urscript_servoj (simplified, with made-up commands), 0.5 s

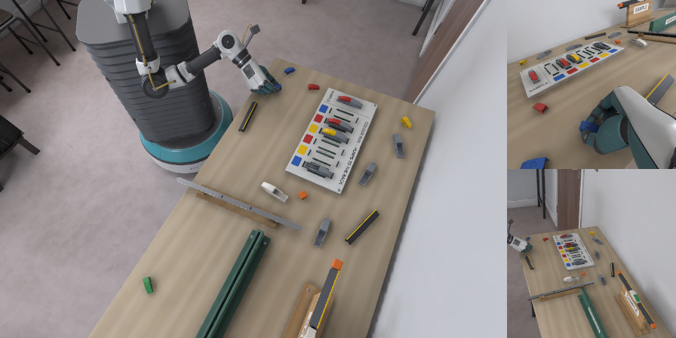R joints -5 18 122 -29 -78 117, 436 -404 15, 71 -5 -71, -7 -100 0, 3, tips 15 34 124, 16 59 125, 6 43 72, -9 40 64, -21 39 57. Torso joints 241. Base. Camera 225 -1119 825, 6 45 -89, 98 -21 -4
servoj([-0.0805, 0.3201, 2.1240, -0.5014, -1.3607, 2.0394])
rq_move(248)
set_thumb([0.015, 0.034, 0.124])
set_index([0.016, 0.059, 0.125])
set_middle([0.006, 0.043, 0.072])
set_ring([-0.009, 0.040, 0.064])
set_little([-0.021, 0.039, 0.057])
set_torso([0.241])
set_base([0.000, 0.000, 0.0000])

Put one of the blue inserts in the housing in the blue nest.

servoj([-0.0725, 0.5836, 2.1419, -0.3068, -1.4834, 2.2048])
rq_move(255)
set_thumb([0.017, 0.045, 0.120])
set_index([0.018, 0.050, 0.122])
set_middle([0.006, 0.043, 0.067])
set_ring([-0.010, 0.040, 0.059])
set_little([-0.021, 0.040, 0.055])
set_base([0.000, 0.000, 0.0002])
